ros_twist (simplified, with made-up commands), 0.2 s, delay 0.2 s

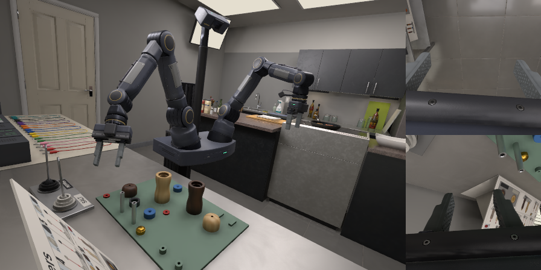R 241 -623 1025, 51 -40 -77, 62 79 0, 51. L 483 167 1139, 0 0 -100, 0 100 0, 110. Base. Camera 837 -842 1291, -67 70 -25, 70 70 11

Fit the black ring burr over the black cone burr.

right_twist: {linear: {x: 0.044, y: 0.082, z: -0.081}, angular: {x: 0.00, y: 0.00, z: 0.47}}
right_gripper: {position: 0.051}
left_twist: {linear: {x: 0.000, y: 0.000, z: 0.000}, angular: {x: 0.00, y: 0.00, z: 0.00}}
left_gripper: {position: 0.110}
cmd_vel: {linear: {x: 0.000, y: 0.000}, angular: {z: 0.00}}
